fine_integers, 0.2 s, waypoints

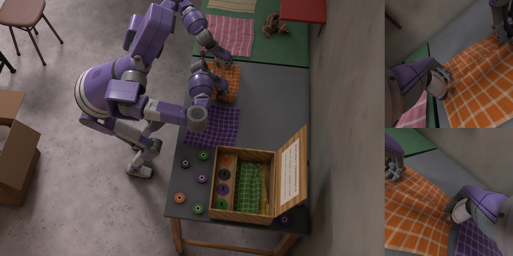R 481 70 815, 0 0 -100, 100 0 0, 0, tips 16 42 123, 21 56 125, 5 55 124, -13 52 122. L 476 246 795, -2 0 -100, -100 0 2, 20, tips 16 -34 122, 21 -70 125, 4 -68 124, -13 -66 122. Base. Camera 524 -1146 2583, -7 49 -87, 99 14 -1
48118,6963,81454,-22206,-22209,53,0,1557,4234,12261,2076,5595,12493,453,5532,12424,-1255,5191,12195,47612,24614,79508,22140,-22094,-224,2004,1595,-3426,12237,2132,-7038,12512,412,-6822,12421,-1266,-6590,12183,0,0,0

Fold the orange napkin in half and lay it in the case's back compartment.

48120,6975,81454,-22207,-22210,55,0,1593,4820,12053,2040,5030,12277,457,5418,12377,-1256,5183,12196,47391,24642,79009,22061,-22053,-395,189,1579,-3639,12177,2031,-6264,12432,413,-6575,12421,-1266,-6350,12183,-2,-20,0
